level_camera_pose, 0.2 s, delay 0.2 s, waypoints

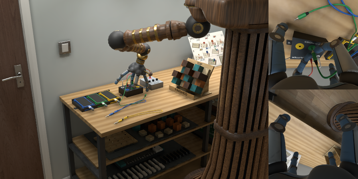R 885 655 2240, 0 100 0, -93 0 -38, 195, tips 0 -110 179, 109 0 179, 0 109 179, -109 0 179. L -24 879 2115, -31 95 -3, 15 2 -99, 17, tips 0 18 161, 116 0 177, 1 -18 163, -116 0 177. Base. Camera 938, 0 39 92, 100 1 0
R721664810500600500407500462195t500500500i500500500m500500500r500500500 L494720779469595497515502401017t500500500i500500500m500500500r500500500 B500500500

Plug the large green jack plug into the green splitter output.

L494718779476597498515502401019t500501501i524500486r476500486
